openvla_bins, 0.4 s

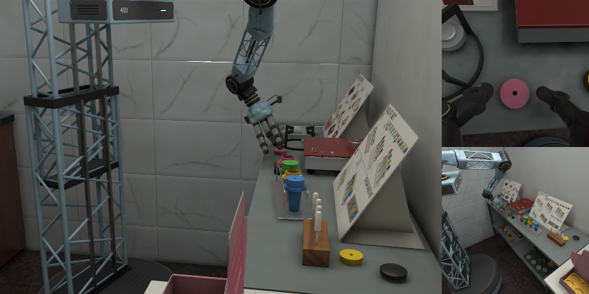R 224 -21 1857, 55 83 7, -25 24 -94, 60, tips 0 -43 176, 30 125 157, 0 40 178, -30 124 157. Camera 527, 0 -96 -27

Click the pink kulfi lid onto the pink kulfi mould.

128 142 132 128 128 128 100 128 128 128 128 128 128 128 128 128 128 128 128
